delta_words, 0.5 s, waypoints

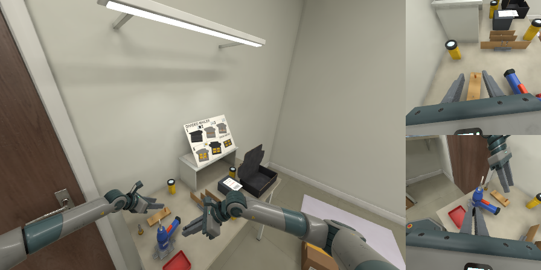R -70 601 381, -73 68 5, 7 0 100, 7. L -251 653 566, 42 71 57, 82 -2 -57, 55. Base. Camera 1568, 0 39 92, 100 0 0

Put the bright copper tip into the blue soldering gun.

R right 0 close 7 L right 10 down 4 away 11 tipaway 6 cw 7 tipright 2 B500500500
